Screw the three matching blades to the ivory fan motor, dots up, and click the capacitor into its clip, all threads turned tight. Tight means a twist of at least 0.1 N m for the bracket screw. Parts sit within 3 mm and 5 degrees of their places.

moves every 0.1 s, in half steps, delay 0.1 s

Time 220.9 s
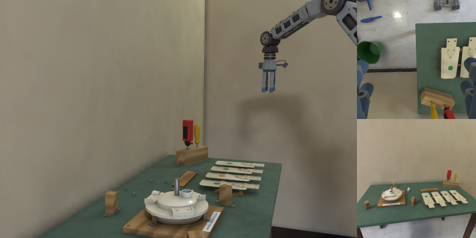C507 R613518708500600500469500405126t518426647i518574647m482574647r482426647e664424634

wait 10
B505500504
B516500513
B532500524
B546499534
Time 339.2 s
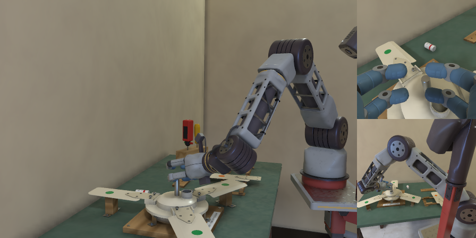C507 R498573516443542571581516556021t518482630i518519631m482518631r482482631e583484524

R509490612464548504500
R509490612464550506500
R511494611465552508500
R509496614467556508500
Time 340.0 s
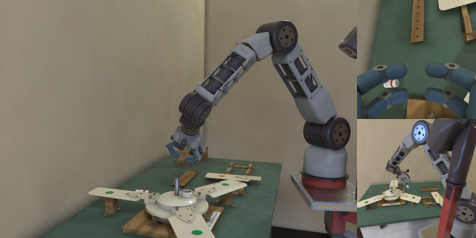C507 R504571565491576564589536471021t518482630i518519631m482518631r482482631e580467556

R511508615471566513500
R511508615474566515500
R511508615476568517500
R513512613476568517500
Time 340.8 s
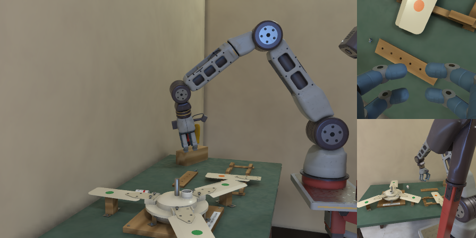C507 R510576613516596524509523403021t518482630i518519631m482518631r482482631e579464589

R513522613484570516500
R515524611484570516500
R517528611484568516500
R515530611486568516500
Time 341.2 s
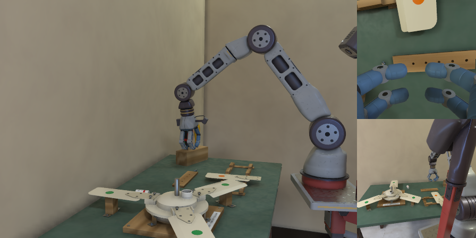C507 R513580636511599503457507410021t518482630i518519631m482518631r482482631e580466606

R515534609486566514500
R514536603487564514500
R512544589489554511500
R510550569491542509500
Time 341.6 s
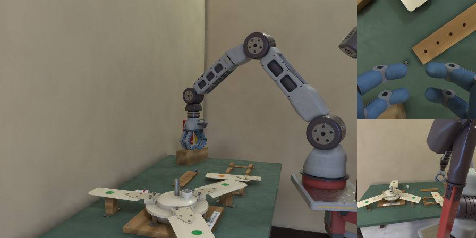C507 R516588659498599489419492442021t518482630i518519631m482518631r482482631e581471622

R505546544495526507500
R502534520498512504500
R500518504
R500506500
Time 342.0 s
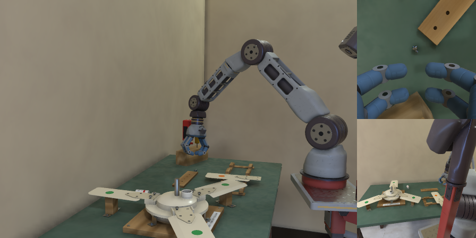C507 R517597670491599486409486462021t518482630i518519631m482518631r482482631e580476631

hold
R500500500
hold
R503506494500494498500
R504512485498488496500
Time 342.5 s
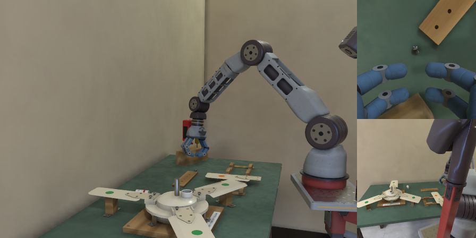C507 R518598670491599486409486461021t518482630i518519631m482518631r482482631e580476631

R509524473495478493500
R514534464495468491500
R517540458495464489500
R517540460495464489500
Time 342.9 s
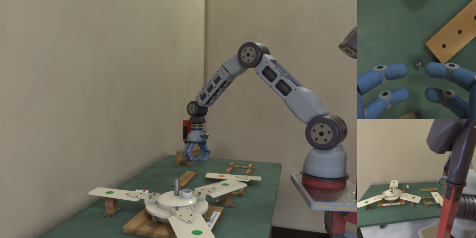C507 R520603663499598482417489445021t518482630i518519631m482518631r482482631e577479631

R512538468495472491500
R508536479497482494500
R503528490
R502520496500496498500
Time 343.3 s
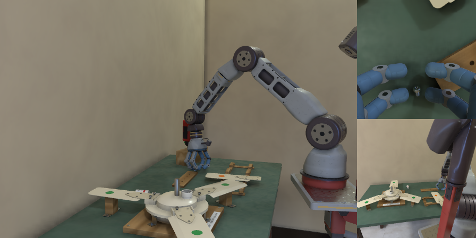C507 R523611657508598480428492431021t518482630i518519631m482518631r482482631e572483630

R500512500
R498506500500500500500
R500506500
hold
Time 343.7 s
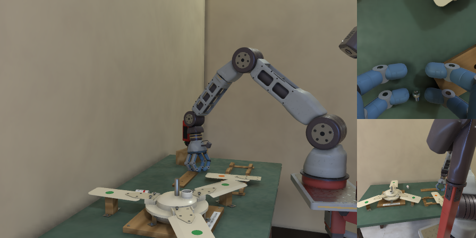C507 R523613657509598480428492431021t518482630i518519631m482518630r482482630e571484631

Rm500501501
hold
hold
Rr500499502
R502502500m500501502r500498502
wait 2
R500504498
hold
Rt500502500i500498500m500498500r500501501
Rt500505500i500495500m500495500r500505501
Ri500495500m500495500r500505500
Rt500504500i500495500m500495500r500505500
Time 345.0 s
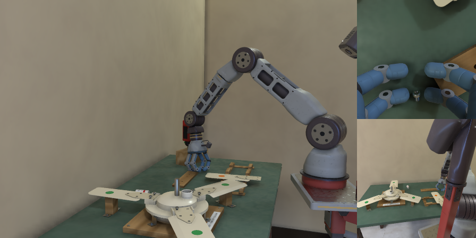C507 R523613657509598480428492431017t518484630i518517631m482517631r482483630e571484631

Rt500503500i500495499m500494499r500505500
Rt500503500i500495500r500505500
Rt500503500i500495500m500495500r500505500
Rt500504500i500495500m500499500r500500501
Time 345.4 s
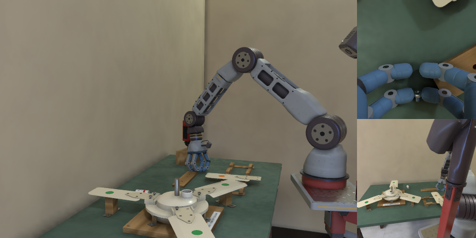C507 R523613657508598480428492431007t518488631i518511630m482513631r482489631e571484631

Rt500504500i500495500r500499500
Rt500504500i500496500m500499499
Rt500504500
Rt500500499i500498498m500496498r500503499
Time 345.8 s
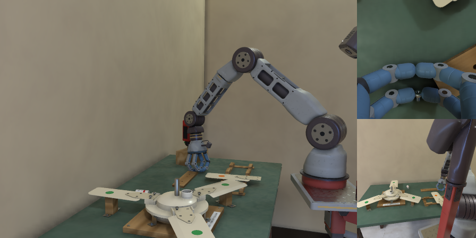C507 R523613657508598480428492431000t518492631i518506631m482514631r482490631e571484631

Rt500500498i500497497r500504498
Rt500501498i500496497m500495498r500505498
hold
hold
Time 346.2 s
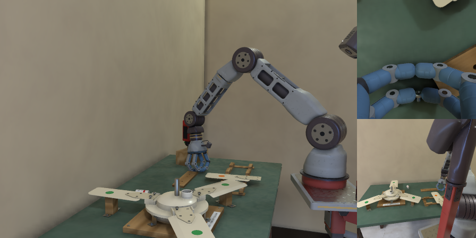C507 R523613657508598480428492431000t518492630i518505630m482514630r482491630e571484631

Rr500503499
hold
R502498500
R502492500
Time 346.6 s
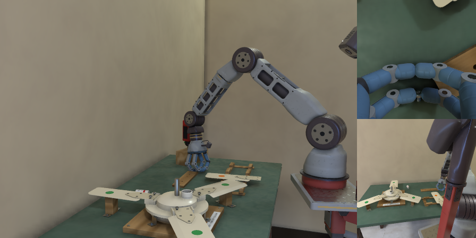C507 R523613657508598480428492431000t518492630i518505630m482514630r482492630e571484631

R500482502
R500472502m500496499
R500468500
R500472500
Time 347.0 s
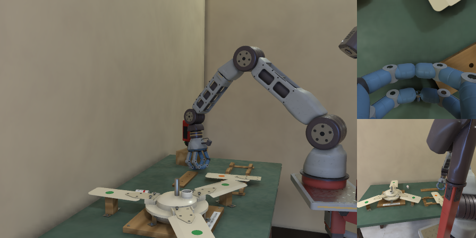C507 R523609657509598480428492431000t518492630i518505630m482512630r482491630e573482630

R500482500
R500494500
hold
hold
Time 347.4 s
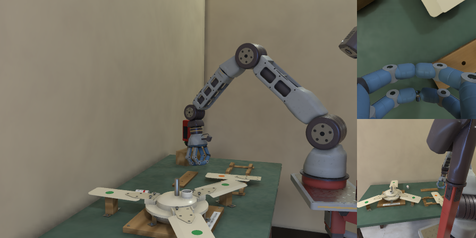C507 R523605657509598480428492431000t518492630i518505630m482512631r482491631e574480629

R500488496500498500500
R499472488502494500500
R494454468505480495500
R492446445509464493500
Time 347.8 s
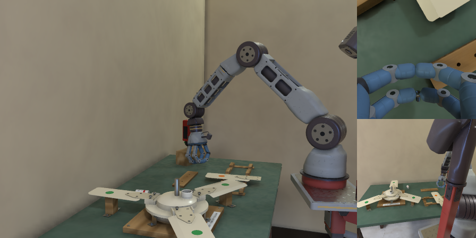C507 R523601655510598481431493428000t518492630i518505630m482512631r482491631e575478627

R489446421513448490500t500501499
R489450403515438488500
R486456395516432486500
R485460393518430486500
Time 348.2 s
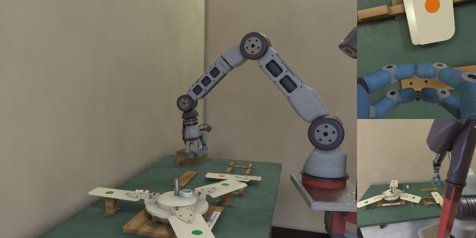C507 R521590638522598498465506407000t518492630i518505630m482512631r482491631e575471612

R485464391520428486500
R487466389520428484500
R487468389522428483500
R487472389522428485500i500498499
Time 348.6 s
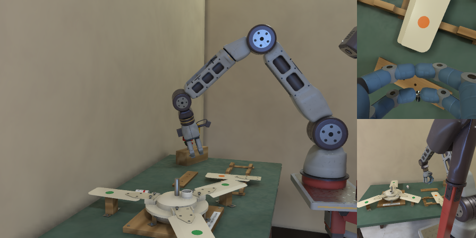C507 R518582615527593526519521404000t518492630i518505630m482512631r482491631e576466593

R489474387524428485500
R489478387526428485500
R489480387527430487500
R491482388529430487500
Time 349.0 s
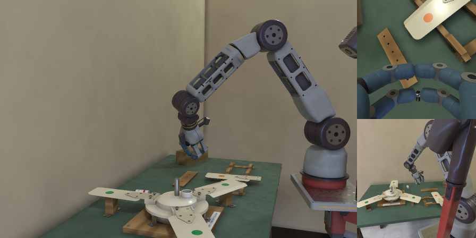C507 R515577591514583554567532434000t518492630i518505630m482512631r482491631e578465574

R491482388531432488500
R491484386531434490500
R491484388533436492500
R491488388533436492500
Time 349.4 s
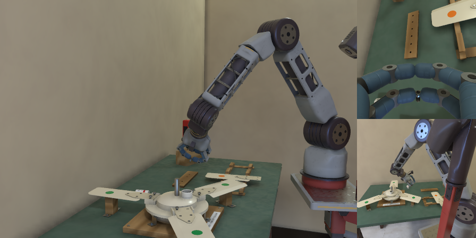C507 R512572568488568573592535483000t518492630i518505630m482512631r482491631e582466556

R493490388534440494500
R493490388534442496500
R491494390536444498500
R491498390536446500500
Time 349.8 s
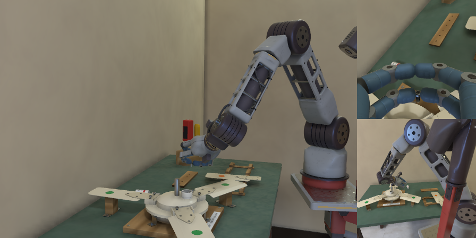C507 R509569544456549575590529533000t518492630i518505630m482512631r482491631e586469541

R491502390536448502500
R491504390534450502500
R489508392535454504500
R490512394535456506500
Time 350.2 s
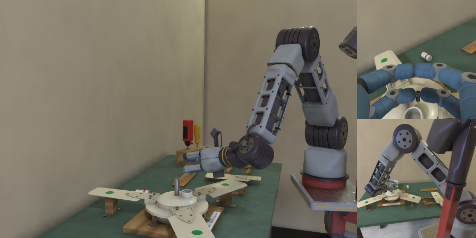C507 R506569520429530564570515570000t518492630i518505630m482512631r482491631e590476527

R491526406529462507500
R493538424523470505500
R495552454515480504500
R497558478506490503500
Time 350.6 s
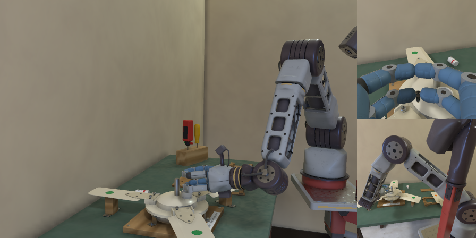C507 R504575501414515549549501587000t518492630i518505630m482512631r482491631e590486515

R499548492
R500530498
R500512502
hold
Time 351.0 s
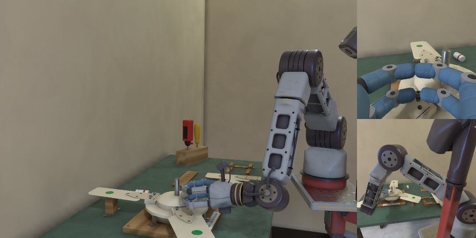C507 R504584499413514547547500588000t518492630i518505630m482512631r482491631e588494510

hold
R500500500
R500502500502500500500
R500508500504500502500
R500514502505500505500
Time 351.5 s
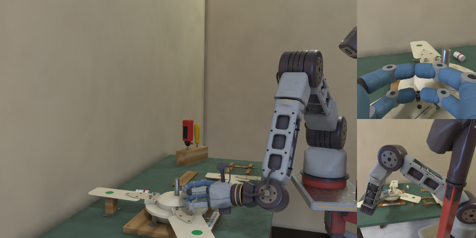C507 R504584500413514547547500588000t518492630i518505630m482512631r482491631e587494510

R500518502505500505500
R500518500507500505500
R500514500
R498510500
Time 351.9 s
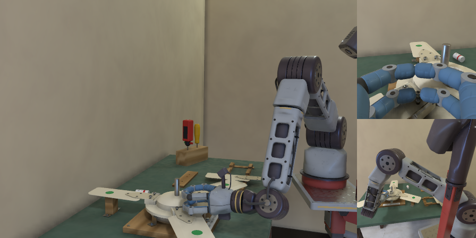C507 R504587500412509547547498588000t518492630i518505630m482512631r482491631e586499508

R498506500
R498506500
R500504500
R502504500
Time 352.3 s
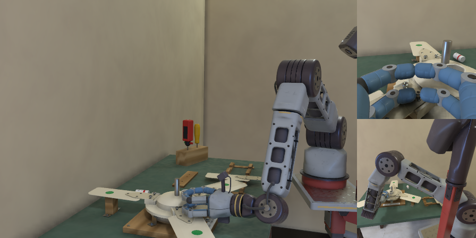C507 R504589500412508547547498588000t518492630i518505630m482512631r482491631e585501507

hold
R502504500
hold
hold
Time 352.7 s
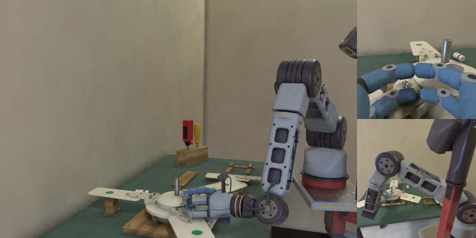C507 R504589500412508547547498588000t518492630i518505630m482512631r482491631e585501507

hold
hold
hold
R502504500
hold
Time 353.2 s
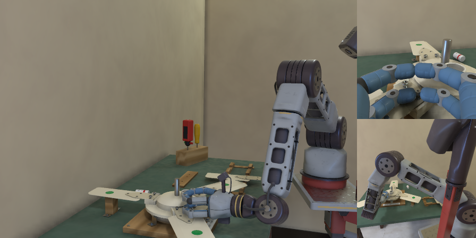C507 R504589500412508547547498588000t518492630i518505630m482512631r482491631e585501507

R504502500
R504502498
R504504498
hold
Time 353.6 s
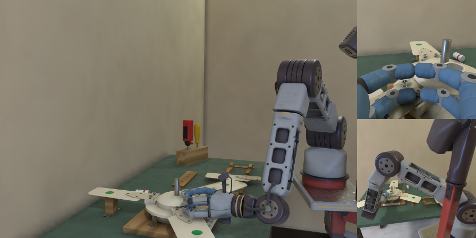C507 R504589500412508547547498588000t518492630i518505630m482512631r482491631e586501507

hold
hold
hold
hold
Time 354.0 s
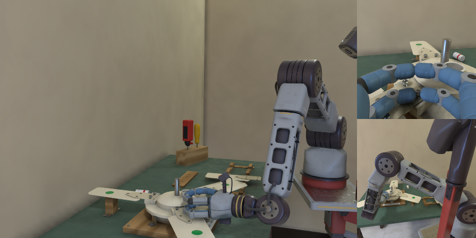C507 R504589499412508547547498588000t518492630i518505630m482512631r482491631e586501507

hold
hold
hold
hold
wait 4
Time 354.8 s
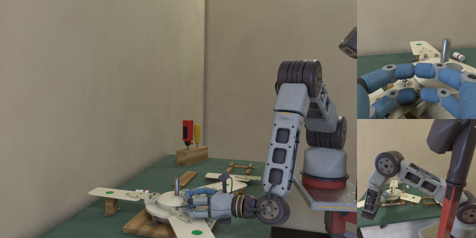C507 R504589499412508547547498588000t518492630i518505630m482512631r482491631e586501507

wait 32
Rt500501499
hold
hold
hold
hold
hold
hold
hold
hold
hold
hold
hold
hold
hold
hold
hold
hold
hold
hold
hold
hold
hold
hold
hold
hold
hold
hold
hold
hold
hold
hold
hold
R502504500
hold
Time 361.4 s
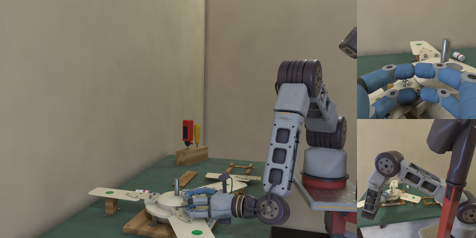C507 R505589499412508547547498588000t518492630i518505630m482512631r482491631e586501507

hold
Rt500502500
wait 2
Rt500500499i500499499m500497498r500502498
R502502500t500496500i500505500m500501499r500498499
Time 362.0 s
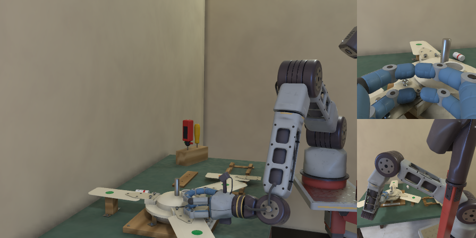C507 R505589499412508547547498588000t518492630i518505630m482512631r482491631e586501506

Rt500490501i500511501m500505500r500492500
R500498500t500490501i500512501m500506500r500491501
R500492500m500506500r500491500
R500478502m500505500r500495500
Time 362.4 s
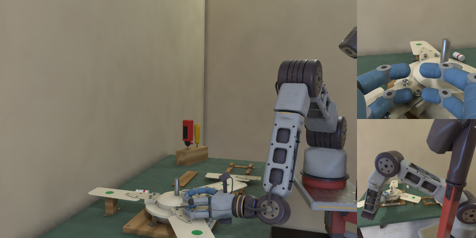C507 R505589499412508547547498588014t518484631i518514631m482515631r482485631e586501507

R500448500m500502500r500498500
R500424500
R500424500m500499500r500501500
R500442500
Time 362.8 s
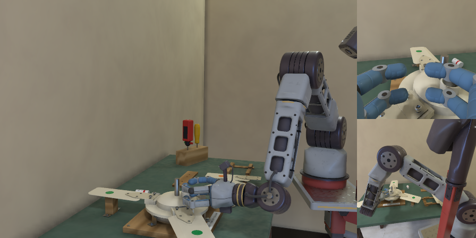C507 R505579499412508547547498588021t518481631i518518631m482519631r482481631e588493510

R500468500
R500488500
hold
hold
